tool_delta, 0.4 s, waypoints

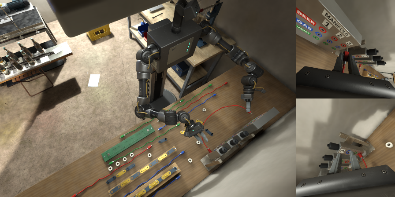R 368 1011 244, 67 42 -61, -65 73 -21, 25. L 728 1021 466, 8 60 -80, -63 -59 -51, 16. Base. Camera 2145, 1 88 48, 100 -1 0

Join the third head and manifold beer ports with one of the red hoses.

R500500500 L487493544511469508484 B500500500
